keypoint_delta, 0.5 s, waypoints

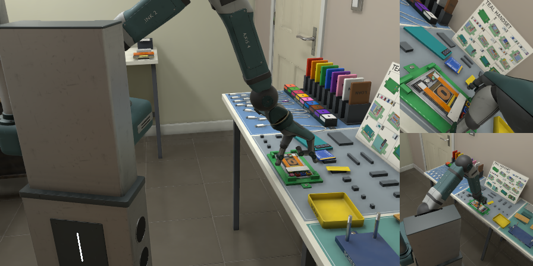R 275 528 1036, 0 100 -1, 99 0 12, 70, tips 15 -12 123, 16 102 125, 6 43 75. Base. Camera 573, -1 38 92, 100 3 0

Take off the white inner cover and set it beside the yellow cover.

R484512493546503513480497501t501526487i500479486m500500500 B500500500
